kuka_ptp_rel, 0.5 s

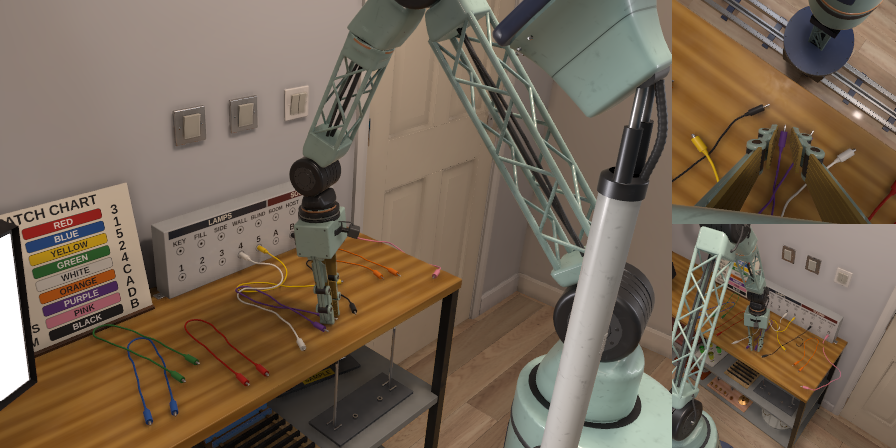R joints -11 33 124 -4 30 168, 596 95 26, -11 -5 -99, -44 90 0, 25. Torso joints 31. Camera -284 1011 849, 62 -66 -43, -71 -70 4

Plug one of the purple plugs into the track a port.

PTP_REL {A1 -0.31, A2 0.61, A3 -1.48, A4 -0.06, A5 1.25, A6 0.35}
GRIP(0.3)
